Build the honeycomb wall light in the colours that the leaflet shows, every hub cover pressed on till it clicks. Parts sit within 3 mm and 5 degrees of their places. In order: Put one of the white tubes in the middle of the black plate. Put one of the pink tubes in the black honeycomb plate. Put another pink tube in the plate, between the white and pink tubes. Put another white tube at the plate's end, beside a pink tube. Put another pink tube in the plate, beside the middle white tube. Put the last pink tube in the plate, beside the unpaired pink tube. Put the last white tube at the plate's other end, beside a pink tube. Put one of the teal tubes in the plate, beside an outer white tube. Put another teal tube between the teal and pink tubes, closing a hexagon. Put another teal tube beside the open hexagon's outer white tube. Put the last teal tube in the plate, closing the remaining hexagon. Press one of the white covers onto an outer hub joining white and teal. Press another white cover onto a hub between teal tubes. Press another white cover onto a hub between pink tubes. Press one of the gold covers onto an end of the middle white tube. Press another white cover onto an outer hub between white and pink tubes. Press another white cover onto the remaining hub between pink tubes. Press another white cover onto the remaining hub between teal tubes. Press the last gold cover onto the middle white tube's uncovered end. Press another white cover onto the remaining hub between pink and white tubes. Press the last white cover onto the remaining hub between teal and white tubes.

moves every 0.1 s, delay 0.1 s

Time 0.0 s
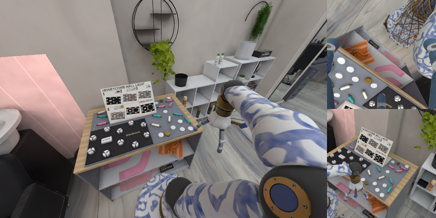C539 R560610333500600500416500445142t500418647i571541647m429541647e542539254 E467540

hold
R500497500
R500490500e500491500
R500482500e500482500
R500479500e500479500
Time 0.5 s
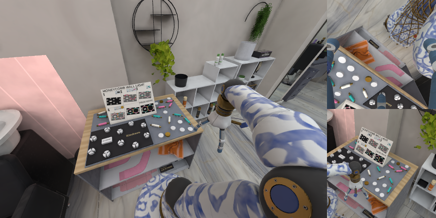C539 R560609333500600500416500445142t500418647i571541647m429541647e542540254 E467540

R500479500e500480500
R500483500e500480501
R500492500e500487501
hold
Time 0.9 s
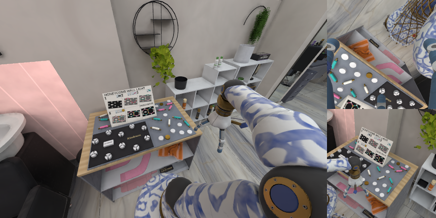C539 R560610333500600500416500445142t500418647i571541647m429541647e542539254 E467540

hold
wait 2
E501500
E514504
E541510
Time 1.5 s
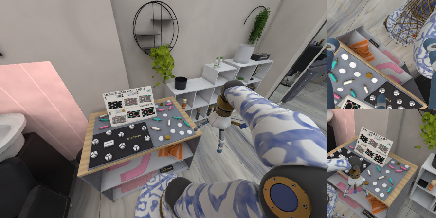C539 R560610333500600500416500446142t500418647i571541647m429541647e542539254 E467540

E572518
E592523
E593524
E572519
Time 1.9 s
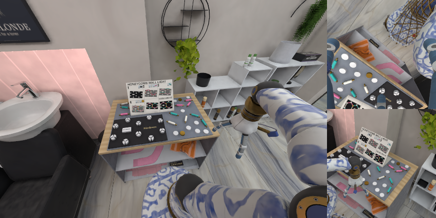C543 R584609315500600500405500468142t500418647i571541647m429541647e547537243 E482543

hold
hold
hold
hold
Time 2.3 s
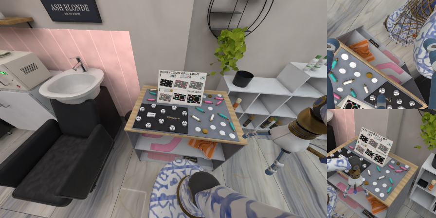C547 R603607293500600500400500492142t500418647i571541647m429541647e549536232 E496547

hold
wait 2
R501497503500501499500t500505500i496498500m504498500
R503494505499502497500t500510500i491495500m509495500
R504492507499502496500t500511500i490494500m510494500
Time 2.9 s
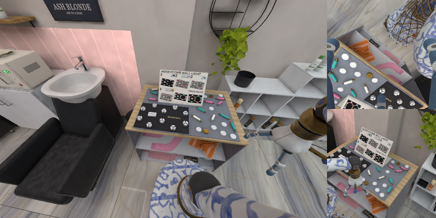C547 R603607293501600500400501493142t500419647i570540647m430540647e549536233 E496547

R504491508499502496500t500510500i491495500m509495500
R503495505t500507500i491495500m509495500
R501498502t500506500i491495500m509495500
Rt500505500i491495500m509495500
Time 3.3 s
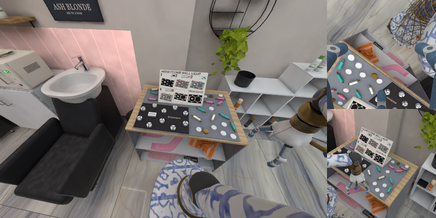C547 R605604296506600498400505496118t500433647i558533647m442533647e548535235 E496547

R500500500t500506500i491495500m509495500
Rt500507500i491495500m509495500
R500500500500500499500t500508500i491494500m509494500
R501497503500501498500t500508500i490494500m510494500
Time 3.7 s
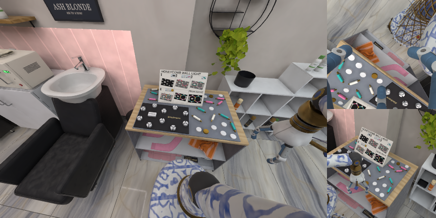C547 R605604296506600498400506496093t500441647i546527647m454527647e548535235 E496547

R503492508499503496500t500508500i490494500m510494500
R506487516498504494500t500508500i489494500m511494500e492493520
R507483523498505491500t500508500i489494500m511494500e488491529
R508480532498506489500t500511500i489494500m511494500e487491535
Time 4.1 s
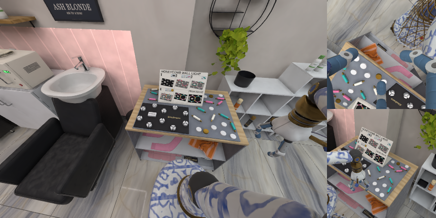C547 R607599301513599496401513500069t500451647i534520647m466520647e545532244 E496547

R508481541498507488500t500512499i495497499m505497499e489492543
R507485551498507487500t500512499i496498499m504498499e490494551
R506493560498506488500i497498499m503498499
R505504568499505489500t500511497i483490494m517490494
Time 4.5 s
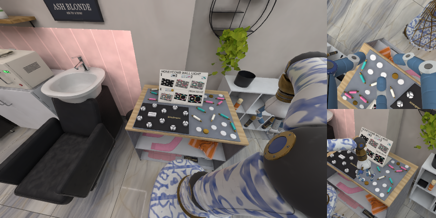C547 R610592317529595491405529509049t500463646i527515646m474515646e541530259 E496547

R503518574500504491500t500502500i499499500m501499500e506510563
R500532576501504495500t500503501e514517563
R500546574503504499500e521523561
R498557571504504503500e525529556
